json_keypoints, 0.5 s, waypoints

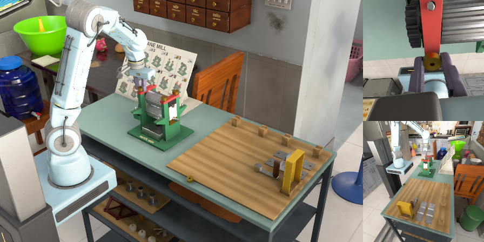R 458 32 214, 0 0 -100, 12 -99 0, 25. Base. Camera -562 -1096 955, 64 57 -52, 65 -76 -3
{"arm": {"points": [457.9, 32.4, 333.8, 455.6, 54.7, 213.8, 461.1, 10.2, 213.8]}, "base": [0.0, 0.0, 0.000]}

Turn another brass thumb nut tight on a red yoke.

{"arm": {"points": [468.3, 27.0, 333.7, 476.7, 32.8, 213.7, 460.5, 21.1, 213.7]}, "base": [0.0, 0.1, 0.000]}
